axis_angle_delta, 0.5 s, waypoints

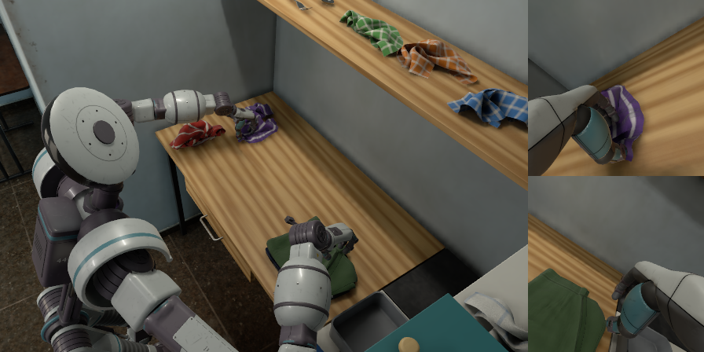R 676 -333 1046, 15 -1 -99, 99 -2 15, 37, tips 21 29 153, 30 87 155, 6 87 154. L 859 533 848, 2 0 -100, -99 -16 -2, 51, tips 21 -22 154, 30 -93 155, 6 -94 155. Base. Camera 16 -878 2212, 40 58 -71, 84 -54 2

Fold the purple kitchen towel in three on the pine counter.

right position: 0.0 0.1 0.1; thumb: 0.0 0.1 0.0; index: 0.0 0.0 0.0; middle: 0.0 0.0 0.0
left position: 0.0 0.0 -1.0; gripper: 5.1; thumb: 0.0 0.0 0.0; middle: -0.1 0.0 0.0
base: 0.0 0.0 0.0
